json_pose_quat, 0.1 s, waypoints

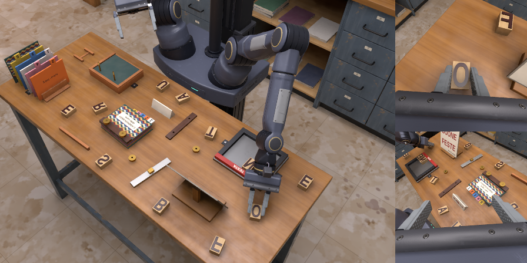R 328 -74 294, 41 66 -63, 80 -59 -10, 110. L 505 594 26, 62 31 -72, 45 -89 0, 31. Base. Camera 1085 835 1143, -49 -41 -77, -64 77 0
{"right": {"position": [0.328, -0.074, 0.294], "rotation": [0.231, -0.815, -0.389, -0.361], "gripper": 0.110}, "left": {"position": [0.505, 0.594, 0.026], "rotation": [0.086, -0.902, -0.215, -0.364], "gripper": 0.031}, "base": [0.000, 0.000, 0.000]}

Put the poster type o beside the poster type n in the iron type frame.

{"right": {"rotation": [0.231, -0.815, -0.389, -0.362]}, "left": {"position": [0.502, 0.591, 0.043], "rotation": [0.086, -0.902, -0.216, -0.363], "gripper": 0.023}, "base": [0.001, 0.001, 0.000]}
